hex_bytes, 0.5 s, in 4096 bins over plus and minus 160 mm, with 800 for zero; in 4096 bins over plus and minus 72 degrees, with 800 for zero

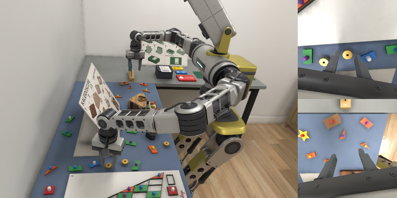R -47 524 1303, 1 100 0, 94 0 34, 56. L -102 646 608, 0 100 0, -98 0 18, 38. Base. Camera 675, 4 49 87, 100 -9 0

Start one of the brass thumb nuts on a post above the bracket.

8008008008008008007D0803800899800800800A72800800800
